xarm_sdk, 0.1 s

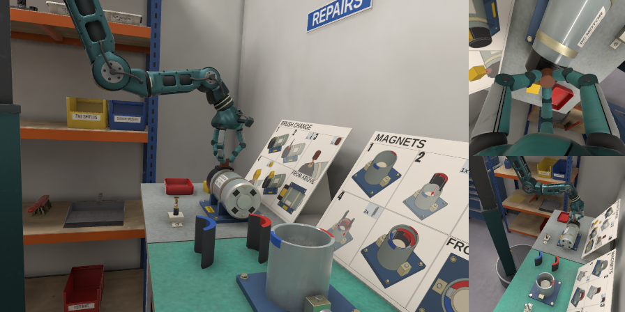R 443 -269 140, 0 0 -100, -68 73 1, 22, tips 0 -19 151, 17 10 151, -17 10 151. Base. Camera -402 -761 296, 87 47 -15, 49 -87 7
arm.set_servo_cartesian([443.2, -269.2, 140.4, 179.7, -0.1, -136.8])
arm.set_gripper_position(125)
arm.move_thumb(0.0, -18.6, 150.7)
arm.move_index(16.9, 9.8, 150.5)
arm.move_middle(-16.8, 9.7, 150.6)
base.move(0.0, 0.0, 0.0)

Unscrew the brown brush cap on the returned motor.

arm.set_servo_cartesian([443.2, -269.3, 142.3, 179.7, -0.1, -137.8])
arm.set_gripper_position(134)
arm.move_thumb(0.0, -20.6, 150.7)
arm.move_index(17.9, 10.8, 150.5)
arm.move_middle(-17.8, 10.7, 150.6)
base.move(0.1, 0.0, 0.0)
